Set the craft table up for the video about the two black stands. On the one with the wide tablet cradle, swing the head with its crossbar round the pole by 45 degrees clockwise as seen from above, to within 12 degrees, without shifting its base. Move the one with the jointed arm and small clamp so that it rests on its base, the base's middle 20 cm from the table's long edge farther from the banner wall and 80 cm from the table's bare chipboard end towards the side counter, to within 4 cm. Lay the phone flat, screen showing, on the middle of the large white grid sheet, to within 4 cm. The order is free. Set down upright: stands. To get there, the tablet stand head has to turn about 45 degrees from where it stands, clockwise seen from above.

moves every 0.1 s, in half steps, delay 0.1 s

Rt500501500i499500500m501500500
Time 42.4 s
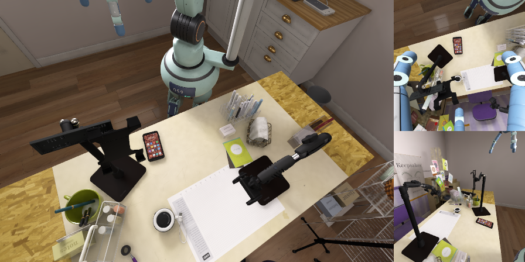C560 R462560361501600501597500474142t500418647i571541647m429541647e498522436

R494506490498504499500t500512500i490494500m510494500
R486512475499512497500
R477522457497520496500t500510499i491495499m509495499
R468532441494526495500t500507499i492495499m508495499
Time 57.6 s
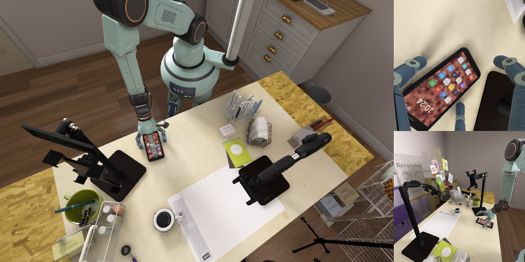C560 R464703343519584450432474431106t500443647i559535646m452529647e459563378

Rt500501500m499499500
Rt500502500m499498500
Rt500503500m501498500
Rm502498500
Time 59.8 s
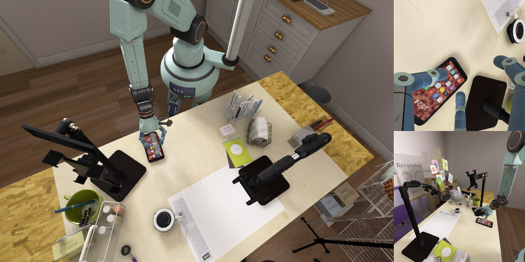C560 R469692339518584449433473431074t500469642i559535646m471519645e466553382

Rt500479502m480510501
Rt500486501m484509499
Rt500490501m487507499
Rt500491501
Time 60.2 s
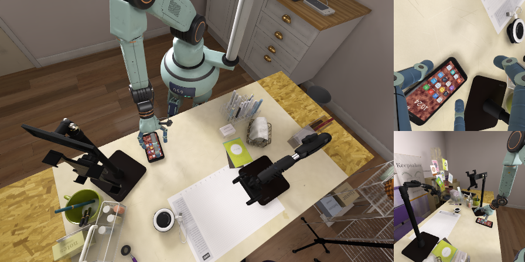C560 R469692339518584449433473431110t500441646i559535646m447531647e466553382

Rt500491500
Rt500494500m498501500
Rt500497500
hold
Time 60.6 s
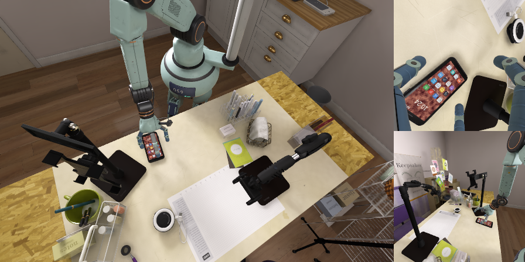C560 R469692339518584449433473431121t500431646i559535646m441534646e466553382

hold
hold
R486516511500498500500
R474532520500494500500
R475538518
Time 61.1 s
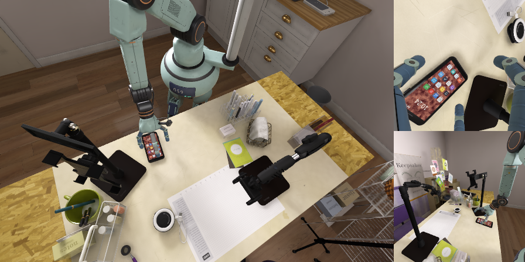C560 R467695341519584449434473430122t500431646i559535646m440534646e462556381

R483536511500498500500
R493534505500498500500
R499530502
R500516500
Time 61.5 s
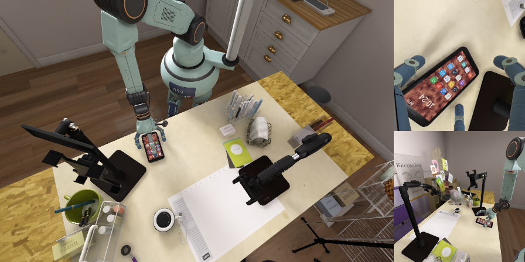C560 R464702343521584450435473429122t500431646i559535646m440535646e458563379

R500512500
Rt500498501m498497501
Rt500497501m497495501
Rt500505501m507490501
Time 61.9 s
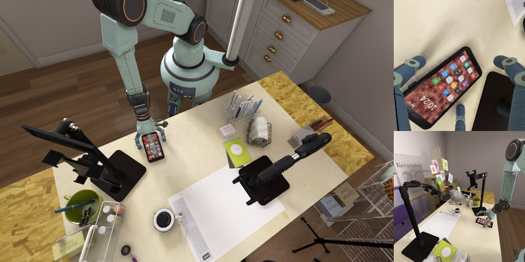C560 R464702343521584450435474429121t500432647i559535646m442536647e458562379

Rt500520501m516485501
hold
Rm511490501
Rt500503500m502496500
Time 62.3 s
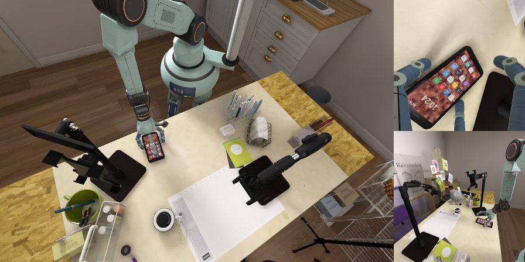C560 R464703343521584451435474429101t500446648i559535646m454527647e458563378

Rm499497500
Rt500502500m499498500
Rt500503500m499499501
Rm498501501
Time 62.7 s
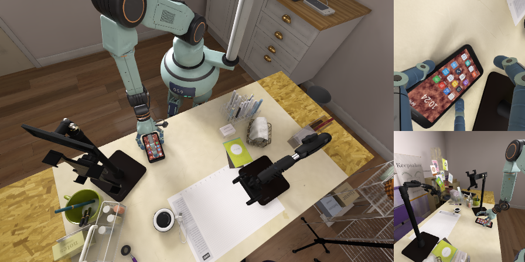C560 R464703343521584450435474429101t500447648i559535646m454527647e458563378

Rm497502500
Rt500503499m496503500
Rm496503500
Rt501501499m497503500
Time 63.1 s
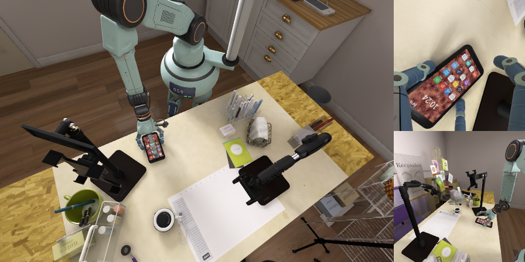C560 R464703343520584450435473429101t500448647i559535646m454530648e458563378

Rt501500500m497504500
hold
R499502497t500502500m499500500
R499498497t500507500m504495500
R499494497t500511499m508492500
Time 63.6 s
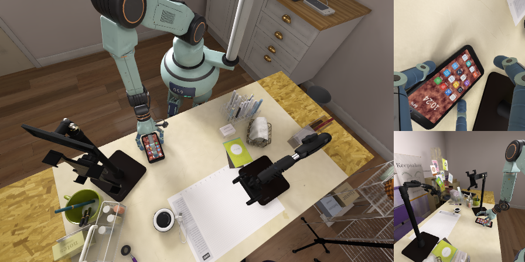C560 R464703343520584450435473429101t500450646i559535646m453532648e458563378

R501492498t500512498m508493500
R500488500t500512498m510491500
R500486500t500510498m511489499
R500484500
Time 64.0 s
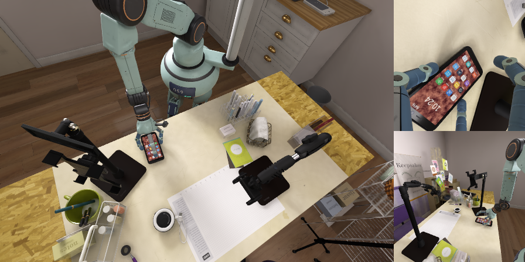C560 R464701343520584450435473429098t500454646i559535646m454532648e458561379

R499484502
R499488502
hold
hold
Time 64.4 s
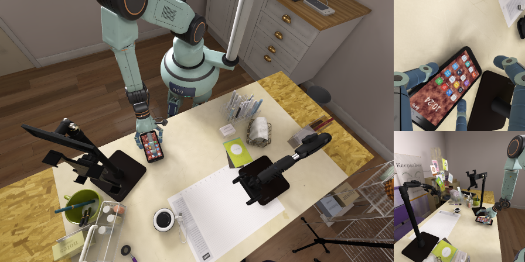C560 R464699343520584450435473429098t500453646i559535646m454532647e459559381

hold
R517494489500498500500
R533490476500494500500
R551486463500490500500
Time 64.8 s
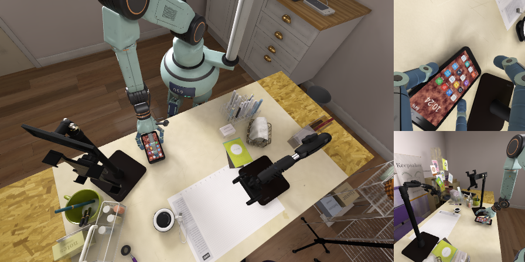C560 R467698340521584450437473427098t500453646i559535646m454532647e462558379

R562486453500488500500
R570490448500486500500
R573494446500484500500
R576498445500482500500
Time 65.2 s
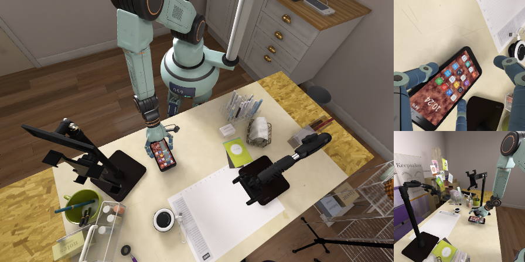C560 R482696329526584453445473421098t500453646i559535646m454532647e473557375

R576498445498482499500
R576498445498484499500
R575498446500484500500
R573498446500482500500
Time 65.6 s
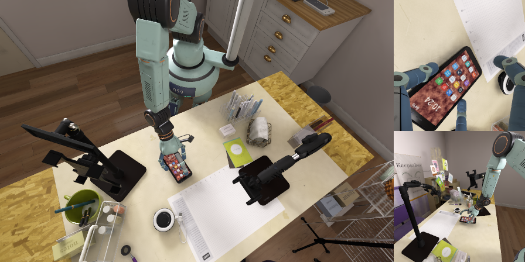C560 R499696317532584457456473415098t500453646i559535646m454532647e484560370

R574498444500482500500
R577498443500482500500
R576498445498484499500
R574498444498484499500
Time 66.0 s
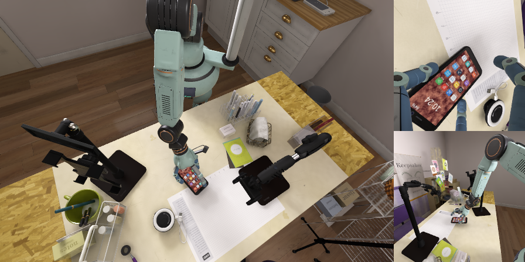C560 R515696304538584461467473409098t500453646i559535646m454532647e493564366

R576498445501482498500
R573498446500482500500
R574498444498484499500
R574498444498484499500
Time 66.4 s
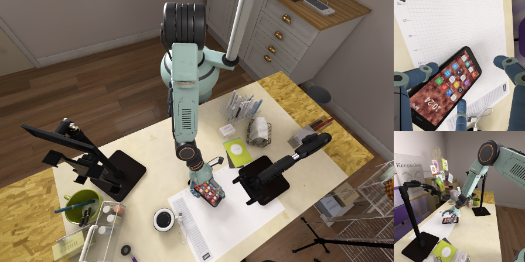C560 R532696292543584467480473406098t500453646i559535646m454532647e501571361

R571500446500484500500
R565506453500488500500
R557514460498492499500
R541522469498496499500
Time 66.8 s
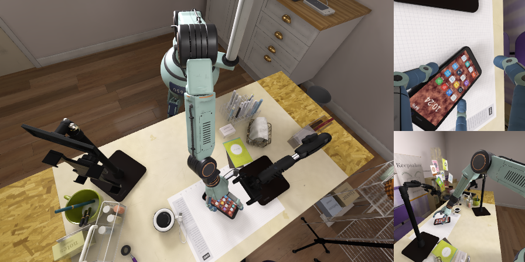C560 R547698281546584471489473404098t500453646i559535646m454532647e508580357

R527528478
R513526489
R504520497
R500508500
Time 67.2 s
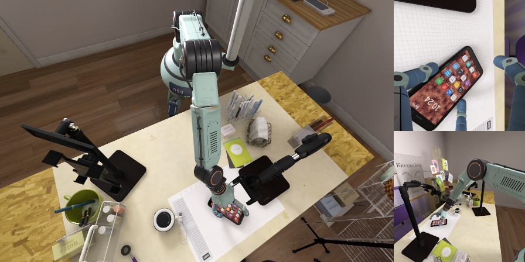C560 R551703278546584471489473404098t500453646i559535646m455532647e511587355

hold
hold
R499502502t500507499m508492500
Rt500502500m503497500
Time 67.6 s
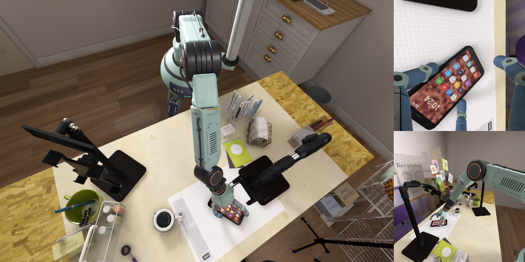C560 R550704278546584471489473404098t500453646i559535646m455532647e511587355

R500500500t500499500i501501500m499500500
Rt500497500i503502500m497501500
Rt500495500i505503500m495502500
Rt500483500m490502500
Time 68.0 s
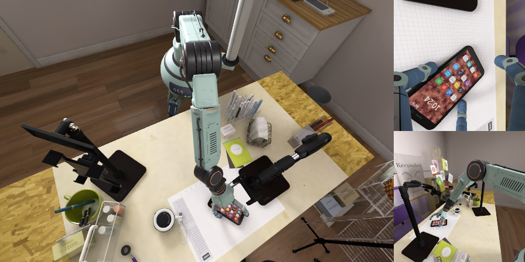C560 R551704278546584471489473404105t500450646i562536647m452534647e511587355

Ri501500500m492500499
Ri496497500m495498499
R499500502t500492500i493496500m497497499
R498482504t500493500i493496500
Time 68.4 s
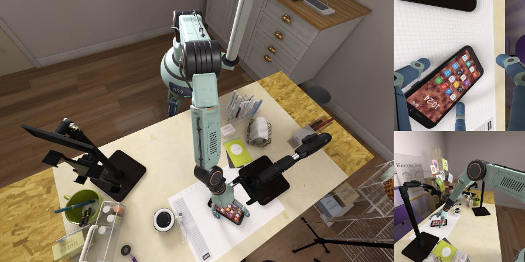C560 R550703278546584471489473404115t500438646i560535646m445533647e511587355

R494462512t500494500i495497500
R474452536t500501500m501500500
R459452562t500503500m501500500
R465444572504500497500
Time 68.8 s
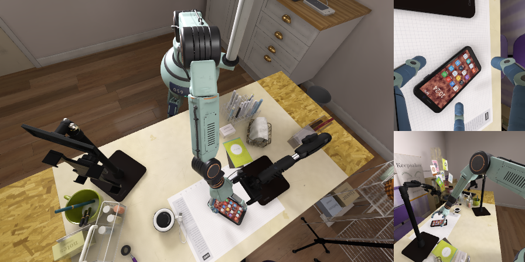C560 R545694286546584470489472405114t500434646i556532646m444532646e507574360

R484434570507500495500
R519426555513500493500
R552422538516500490500
R570422530518502491500
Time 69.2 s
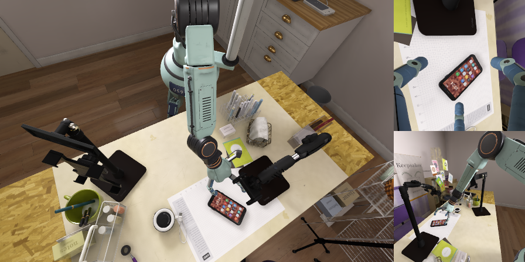C560 R549678298551583476487480403113t500435646i556532646m444532646e507559369

R572422531521504495500
R567420535522504496500
R563420539522504498500
R557418543521508502500
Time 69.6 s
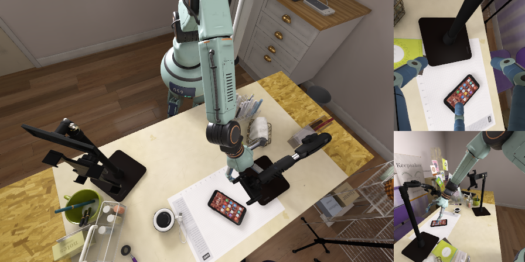C560 R564660306552584487483496401113t500435646i556532646m444532646e512550377

R552414547524512506500
R543414552524514510500
R536412552521518516500
R525410551518522518500
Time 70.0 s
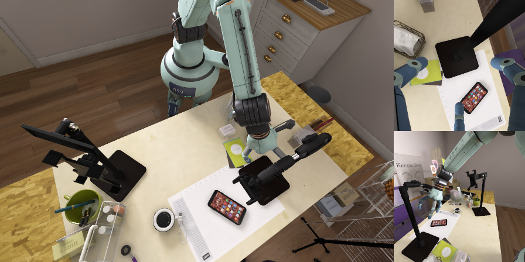C560 R574641317544590496472510405113t500435646i556532646m444532646e516541389

R517412549515526519500
R508414545510530521500
R500420538505530521500
R496422534503532520500
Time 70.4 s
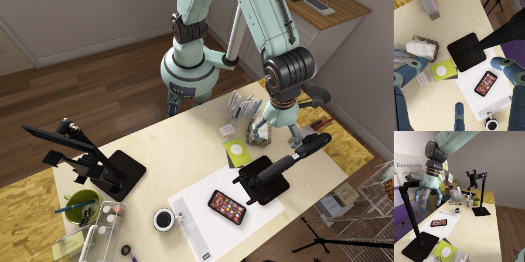C560 R575622327529595495451510414113t500435646i556532646m444532646e516533401

R492426529501534516500
R487428525497534514500
R484430521493534514500
R485432517491534513500
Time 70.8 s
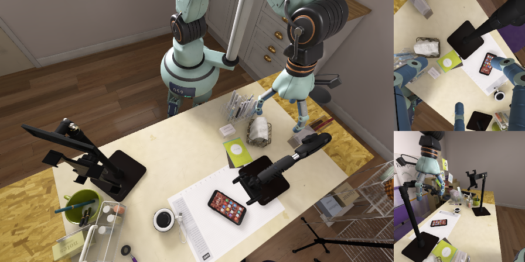C560 R572606332515598486430501429113t500436646i556532646m444532646e513528411

R493434510491534513500
R515440488490532511500
R540448462491528509500
R562468442495520506500
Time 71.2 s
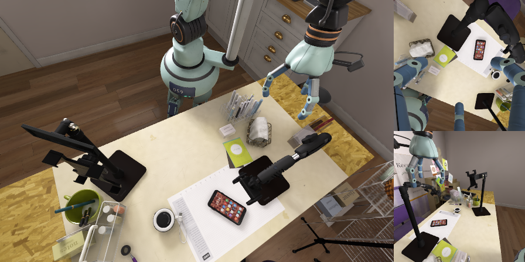C560 R575592329503597477415490448113t500436646i556532646m444532646e517529410

R574490430498510504500
R578500428499502502500
R573504432
R557506446
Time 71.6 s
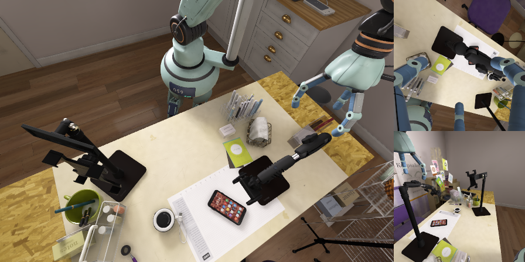C560 R591591314500597476413488452113t500436646i556532646m444532646e535543394

R539506464
R521502482
hold
hold
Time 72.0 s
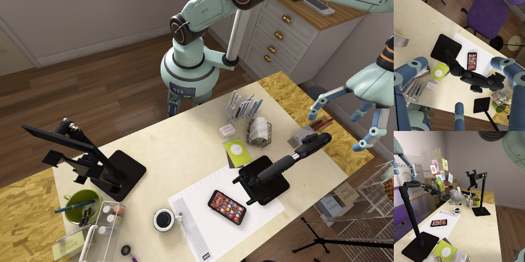C560 R596592309500597476413488451113t500436646i556532646m444532646e541552388

hold
R498522499504500502500t500511500i489494500m511494500
R496546498506500505500
R496560495505500507500t500509500i489494500m511494500
